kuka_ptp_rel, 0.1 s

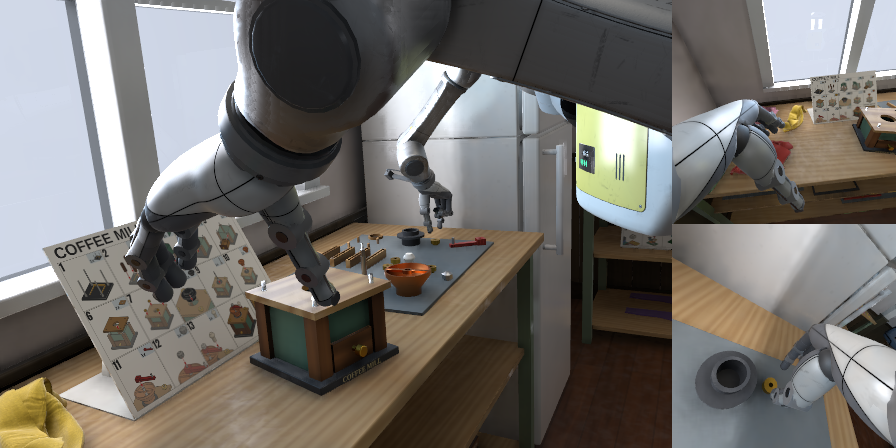R joints 69 103 -127 78 -94 57 -51, 239 -802 63, 0 0 -100, -71 -71 0, 19, tips 14 26 134, 17 76 136, 7 47 80, -11 44 71. L joints 23 79 0 105 110 -67 12, 582 417 343, -9 -50 -86, -94 33 -10, 104, tips 9 10 133, 25 -112 135, 6 -113 135, -11 -113 131. Torso joints 753. Base. Camera 514 845 473, 0 -97 -23, -100 2 -8

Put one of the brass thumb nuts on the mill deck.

R: PTP_REL {A1 -0.35, A2 -0.36, A3 -0.07, A4 -0.24, A5 0.23, A6 -0.36, A7 0.10}
